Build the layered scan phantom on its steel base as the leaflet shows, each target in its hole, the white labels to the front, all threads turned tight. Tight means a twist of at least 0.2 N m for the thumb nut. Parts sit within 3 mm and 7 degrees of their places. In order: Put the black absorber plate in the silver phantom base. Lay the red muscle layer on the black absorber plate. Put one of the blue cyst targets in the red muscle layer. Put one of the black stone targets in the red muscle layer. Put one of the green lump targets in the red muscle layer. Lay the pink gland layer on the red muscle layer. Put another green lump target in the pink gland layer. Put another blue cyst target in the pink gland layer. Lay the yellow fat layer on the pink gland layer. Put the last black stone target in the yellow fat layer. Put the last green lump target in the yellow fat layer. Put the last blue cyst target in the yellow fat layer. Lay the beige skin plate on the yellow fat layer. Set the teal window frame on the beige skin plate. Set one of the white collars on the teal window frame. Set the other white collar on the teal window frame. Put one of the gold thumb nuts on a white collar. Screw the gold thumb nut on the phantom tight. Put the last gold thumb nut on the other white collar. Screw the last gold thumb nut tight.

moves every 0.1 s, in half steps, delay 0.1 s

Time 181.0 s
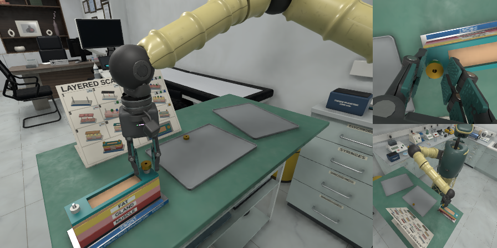C527 R474575349500600500407500465034e567478413

R501498497500394500500
R499502498500394500500e498538520
R500502500502396499500e497540519
R500500500502396499500
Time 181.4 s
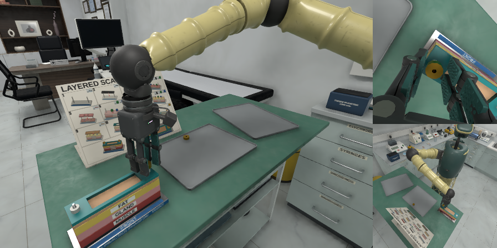C527 R474575349500600500460500408034e566486418

R500500500500406500500e497530514
R499500498500422500478
R499500498500450500500
hold
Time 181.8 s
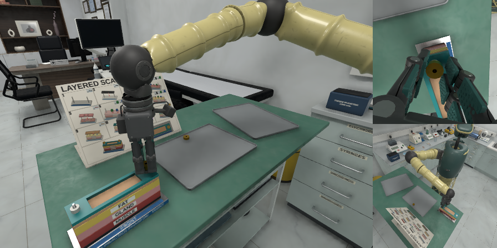C527 R474575349500600500523500403023e566492421

hold
R501500497500528500500e501494497
R502500499500558500500
R502500499500584500500e500478489
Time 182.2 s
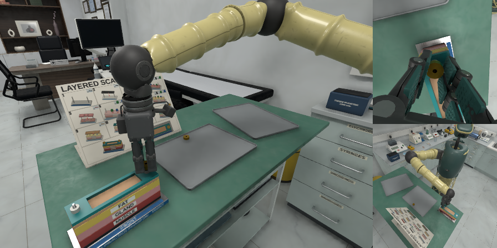C527 R474575349500600500513500401022e566492421

R499500498500598500500
R499500498500604500500e502470484
R501500497500606500500
R500500500498606501500e503464481
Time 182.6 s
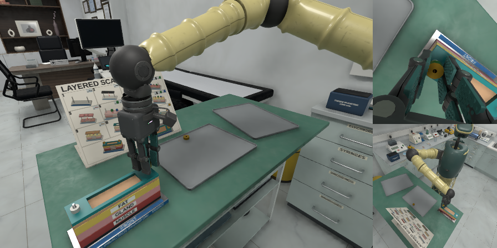C527 R474575349500600500444500417022e566486418

R502500499500606500500e503464481
R500500500500606500500
R500500500501606502500e502460473
R500500500501608502500
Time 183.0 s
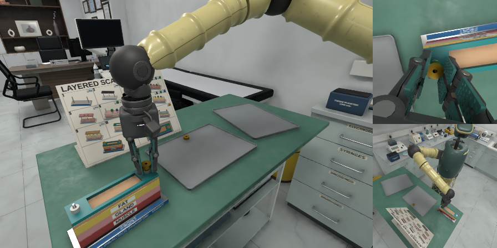C527 R474575349500600500402500482022e567478413

R500500500501610502500e503456466
R500500500500610500500
R500500500500612500500e503452460
R500500500501612502500
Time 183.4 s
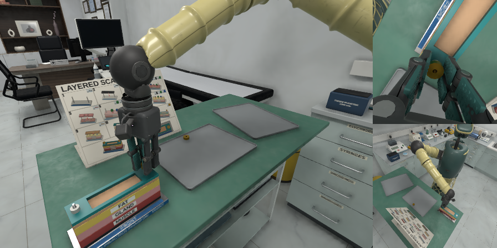C527 R474575349500600499420500560022e567469406

R500500500501610502500e500452450
R500500500500610500500
R500500500500612500500e499452442
R502500499502610499500
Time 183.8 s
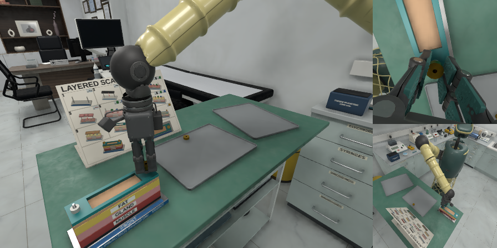C527 R474575349500600499491501600022e567459396

R502500499502610499500e497454432
R502500499502612499500
R502500499502612499500e497460421
R503500501502610499500
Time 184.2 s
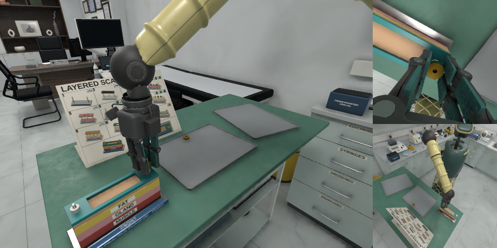C527 R474575349500600499567501574022e567449382

R503502501502610499500e496466415
R503502501503610501500
R503502501503610501500e494476409
R503502501502600499500
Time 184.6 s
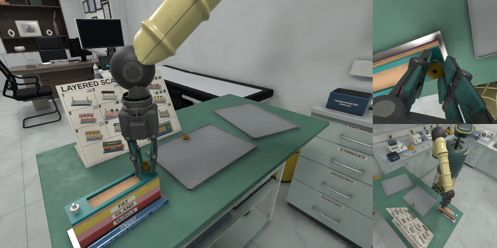C527 R474575349499600499600501500022e566442365

R503502501502582499512
R503502501502552499500
R503500501502520499500
R500498500500486500500
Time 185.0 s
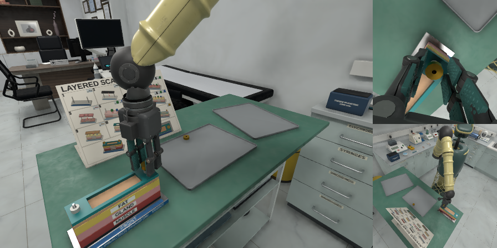C527 R474576349500600500587500451034e565440351

R500500500500456500500e501506539
R500500500502426499500
R500500500502404499500e504518576
R499500498499392498500
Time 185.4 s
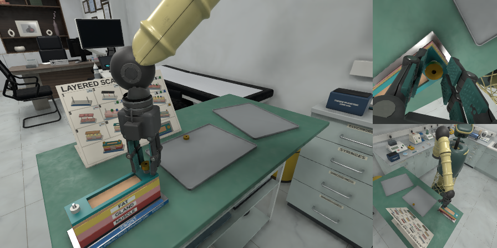C527 R474576349500600500599500489034e566440357

R500500500499390498500
R498500501500390500500e503532584
R499500498500390500500
R500500500499390498500e501540580
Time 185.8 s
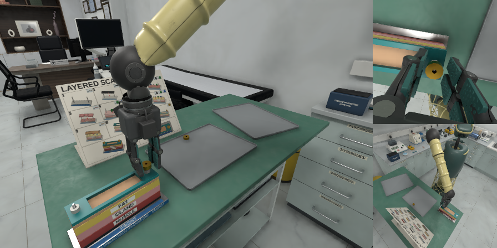C527 R474576349500600500575500566034e567446375

R500500500499390498500e501544575
R500500500500390500500e502546571
R501500497500390500500
R501500497502388499500e500548561
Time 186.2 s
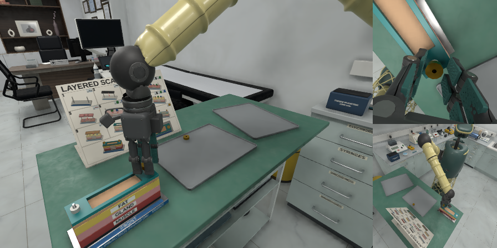C527 R474576349500600500502500600034e567455391

R499500498502390499500
R500500500499390498500e500550550
R500500500499390498500
R500500500500390500500e499550544
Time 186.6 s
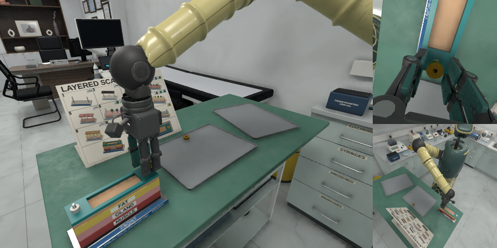C527 R474575349500600500427500569034e567465403

R499500498500388500500
R499502498500390500500e497546534
R500500500502394499500e498544531
R500500500502394499500
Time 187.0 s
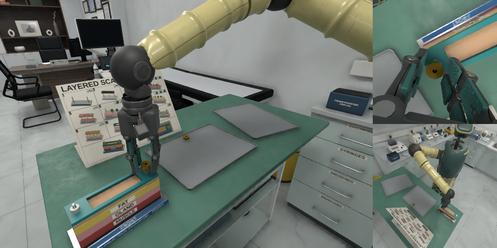C527 R474575349500600500400500493034e567476412

R499500498500394500500e498540525
R501500497499394498500
R502502499500394500500e498538520
R500502500500394500500e497538519
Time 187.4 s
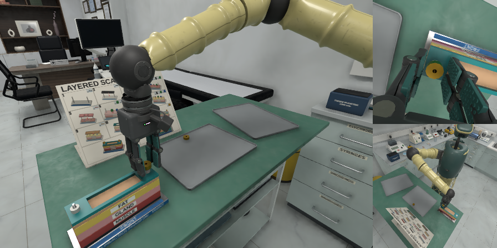C527 R474575349500600500435500424034e566484417

R500500500502396499500e495536515
R499500498502400499500
R499500498500414500500e498526512
R499500498500436500478
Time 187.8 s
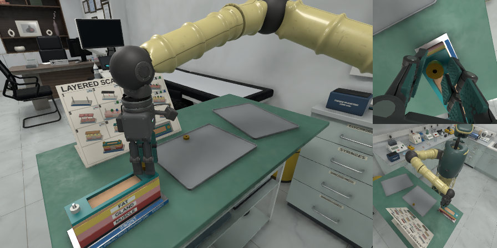C527 R474576349500600500505500400034e566491420

R502500499500466500500
hold
hold
hold
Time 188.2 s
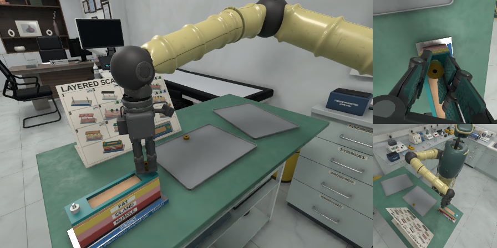C527 R474576349500600500527500404021e566493422

hold
R502498499500528500500e498496496
R502498499500558500500
R502498499500584500500e500478489
R501498497500598500500
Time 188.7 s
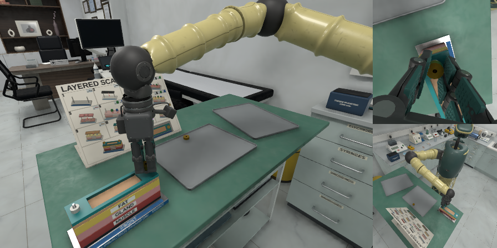C527 R474576349500600500507500400021e566492421

R501498497498606501500e502468484
R501500497498608501500
R502500499498606501500e503464481
R502500499500606500500e503466481
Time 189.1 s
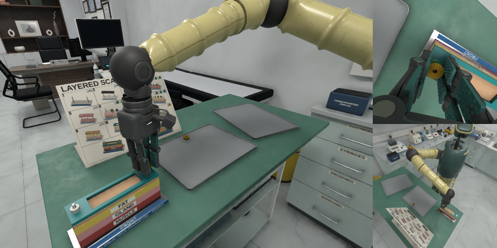C527 R474576349500600500436500423021e566485417

R502500499500608500500
R501500497500606500500e502460475
R501500497500608500500
R500500500501610502500e502456469
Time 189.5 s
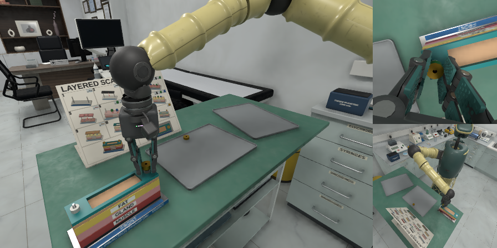C527 R474576349500600500400500491021e567477413

R500500500501612502500
R500500500501612502500e501454462
R500500500501612502500
R500500500500610500500
